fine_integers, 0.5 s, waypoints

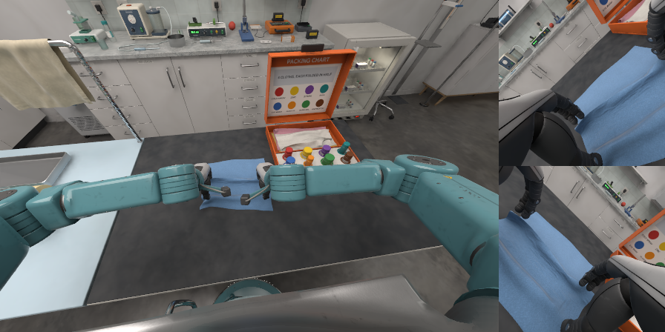R 424 -94 50, 0 0 -100, 100 0 0, 61, tips 15 17 124, 21 92 126, 4 95 125. L 447 85 52, -1 0 -100, -100 0 1, 62, tips 15 -18 124, 21 -95 126, 5 -95 125. Base. Head -8 52. Camera 156 -10 521, 61 -9 -79, -14 -99 0
42432,-9388,5004,22196,22205,-60,6103,1537,1738,12449,2080,9186,12565,392,9496,12514,44685,8509,5159,22213,-22141,-120,6182,1492,-1801,12449,2136,-9456,12557,453,-9511,12523,0,0,0,-1387,9072

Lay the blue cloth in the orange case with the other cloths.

46334,-9602,5734,22186,22227,-54,4500,1557,2409,12351,2076,7970,12569,396,8265,12521,48081,8729,6042,22205,-22153,-110,4331,1515,-2376,12347,2132,-8114,12562,457,-8264,12535,1,-14,0,-1390,9071
